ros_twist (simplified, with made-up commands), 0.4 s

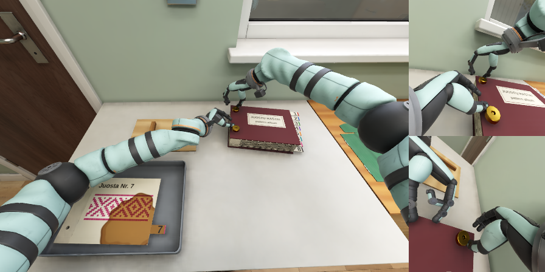R 728 -131 70, 1 0 -100, 58 82 0, 29, tips 10 21 103, 18 62 105, 3 62 105. L 641 -109 65, 11 -86 -50, -99 -13 0, 9, tips 14 -24 105, 13 -53 105, 5 -37 62. Base. Head -2 31. Camera 248 -2 454, 64 -3 -77, -3 -100 1

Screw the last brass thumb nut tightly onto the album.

right_twist: {linear: {x: -0.040, y: -0.011, z: -0.003}, angular: {x: -0.01, y: 0.00, z: 0.18}}
right_gripper: {position: 0.039}
right_thumb: {thumb_x: 0.004, thumb_y: -0.008, thumb_z: 0.001}
right_index: {index_x: 0.000, index_y: 0.000, index_z: 0.000}
right_middle: {middle_x: 0.000, middle_y: 0.000, middle_z: 0.000}
left_twist: {linear: {x: -0.001, y: -0.001, z: 0.001}, angular: {x: 0.00, y: 0.00, z: 0.00}}
left_gripper: {position: 0.023}
left_thumb: {thumb_x: 0.000, thumb_y: -0.003, thumb_z: -0.001}
left_index: {index_x: 0.000, index_y: 0.000, index_z: 0.000}
left_middle: {middle_x: 0.000, middle_y: 0.000, middle_z: 0.000}
cmd_vel: {linear: {x: 0.000, y: 0.000}, angular: {z: 0.000}}
head: {pan: 0.00, tilt: 0.00}
